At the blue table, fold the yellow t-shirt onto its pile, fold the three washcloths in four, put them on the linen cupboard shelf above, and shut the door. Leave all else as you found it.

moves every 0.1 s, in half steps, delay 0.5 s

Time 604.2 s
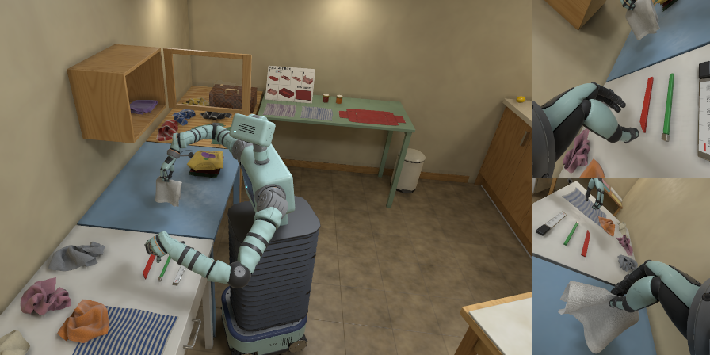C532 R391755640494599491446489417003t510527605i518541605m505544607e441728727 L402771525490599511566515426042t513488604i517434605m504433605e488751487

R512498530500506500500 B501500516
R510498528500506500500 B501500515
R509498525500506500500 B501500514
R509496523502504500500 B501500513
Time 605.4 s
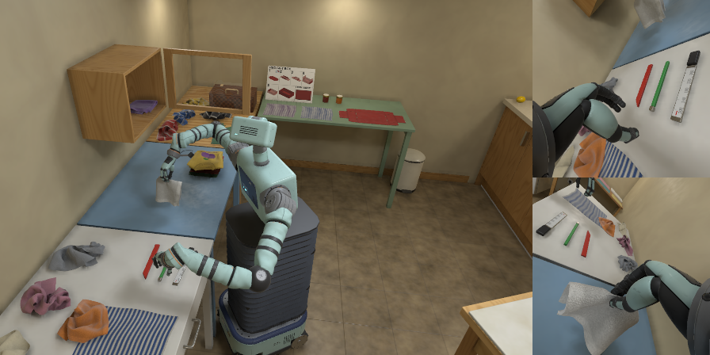C532 R391755640494599491446489417003t510527605i518541605m505544607e441725727 L415771509489599510576515437042t513488604i517434605m504433605e505751483

hold
hold
hold
hold
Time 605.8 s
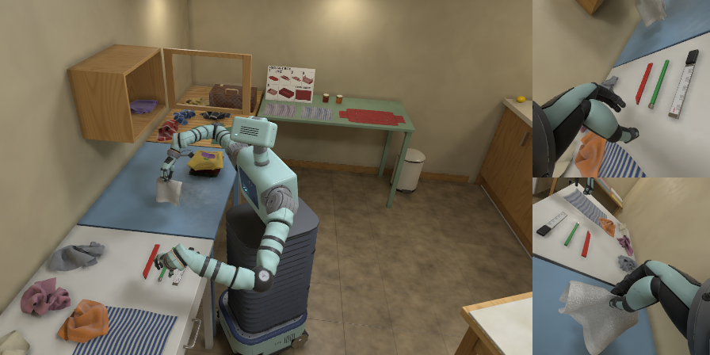C532 R391755640494599491446489417003t510527605i518541605m505544607e441727726 L416770508489599509577515438042t513488604i517434605m504433605e507751483

hold
hold
hold
hold
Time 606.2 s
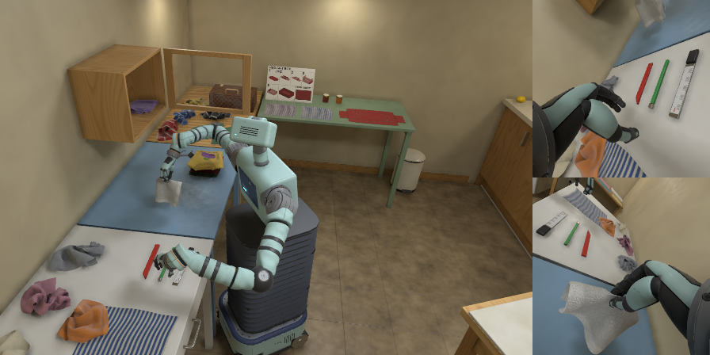C532 R391755640494599491446489417003t510527605i518541605m505544607e441727726 L416771507489599510577515438042t513488604i517434605m504433605e507751483

hold
hold
hold
hold
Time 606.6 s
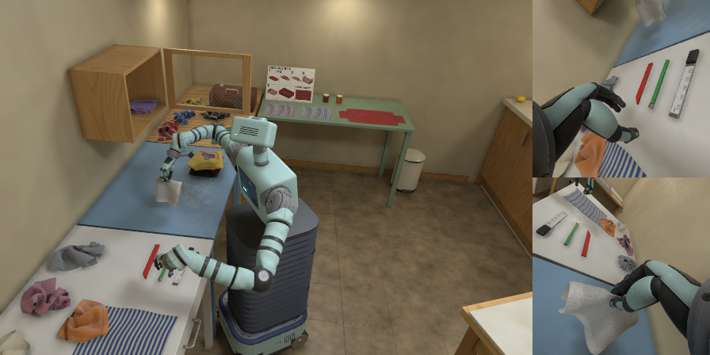C532 R391755640494599491446489417003t510527605i518541605m505544607e441727726 L416771507489599510577515438042t513488604i517434605m504433605e507751483

hold
hold
hold
hold
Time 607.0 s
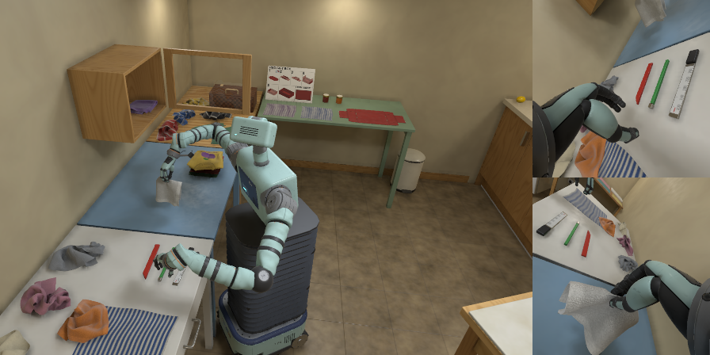C532 R391755640494599491446489417003t510527605i518541605m505544607e441727726 L416771507489599510577515438042t513488604i517434605m504433605e507751483

hold
hold
hold
hold
